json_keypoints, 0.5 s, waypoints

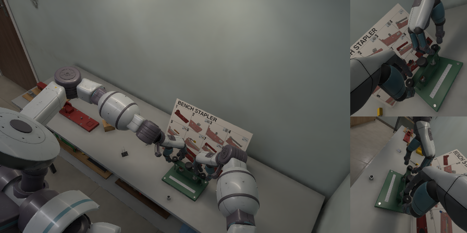R 669 -332 115, -1 0 -100, 23 97 -1, 33, tips 22 31 153, 34 84 155, 9 84 155. L 668 -171 116, 2 1 -100, -88 48 -1, 33, tips 21 -31 153, 33 -84 155, 9 -85 155. Base. Camera -37 -653 1250, 58 40 -71, 58 -82 1
{"right": {"points": [670.8, -331.7, 234.9, 663.2, -357.9, 115.0, 675.3, -306.4, 114.7], "thumb": [21.8, 30.9, 153.2], "index": [33.9, 84.3, 154.6], "middle": [9.4, 84.3, 154.6]}, "left": {"points": [666.5, -172.2, 235.9, 645.3, -158.1, 115.7, 691.3, -183.5, 116.2], "thumb": [21.1, -31.2, 153.0], "index": [33.4, -83.9, 154.6], "middle": [8.5, -84.6, 154.6]}, "base": [0.0, 0.0, 0.000]}

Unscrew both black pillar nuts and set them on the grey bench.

{"right": {"points": [667.6, -331.9, 234.6, 645.8, -346.6, 114.5, 689.1, -316.3, 114.6], "thumb": [21.9, 30.8, 153.2], "index": [33.9, 84.6, 154.6], "middle": [9.4, 84.1, 154.5]}, "left": {"points": [668.2, -168.7, 235.6, 657.9, -145.2, 115.4, 679.8, -193.1, 115.8], "thumb": [21.2, -31.6, 153.0], "index": [33.3, -84.0, 154.5], "middle": [8.5, -84.9, 154.5]}, "base": [-0.5, 0.4, 0.001]}
